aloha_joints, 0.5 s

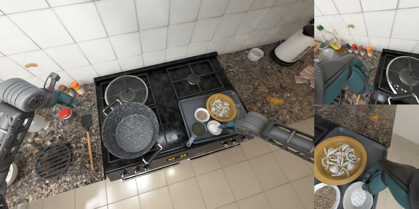R joints 87 74 -122 117 -120 60 -44, 408 -337 963, 2 51 -86, 18 -85 -50, 0, tips 15 40 124, 24 52 125, 4 51 125, -10 40 60. L joints -5 54 12 131 46 -105 92, 415 382 1138, 5 -41 -91, -44 -83 35, 28, tips 15 -25 125, 21 -68 125, 4 -68 125, -12 -69 121. Torso joints 677. Base. Head 5 67. Camera 218 5 1657, 39 3 -92, 9 -100 0
[-0.093, 0.945, 0.213, 2.294, 0.809, -1.830, 1.608, 0.29, 0.015, -0.025, 0.125, 0.021, -0.068, 0.125, 0.004, -0.068, 0.125, -0.012, -0.069, 0.121, 1.510, 1.299, -2.127, 2.050, -2.090, 1.045, -0.774, 0.00, 0.015, 0.040, 0.124, 0.024, 0.052, 0.125, 0.004, 0.051, 0.125, -0.010, 0.040, 0.060, 0.677, 0.000, 0.000, 0.000, 0.088, 1.169]

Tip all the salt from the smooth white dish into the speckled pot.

[-0.092, 0.945, 0.213, 2.293, 0.809, -1.830, 1.607, 0.29, 0.015, -0.025, 0.124, 0.021, -0.068, 0.125, 0.004, -0.068, 0.125, -0.013, -0.068, 0.121, 1.570, 1.323, -2.063, 2.142, -2.032, 1.174, -0.726, 0.00, 0.018, 0.060, 0.115, 0.022, 0.043, 0.121, 0.005, 0.040, 0.119, -0.010, 0.042, 0.056, 0.677, 0.000, 0.000, 0.000, 0.090, 1.169]
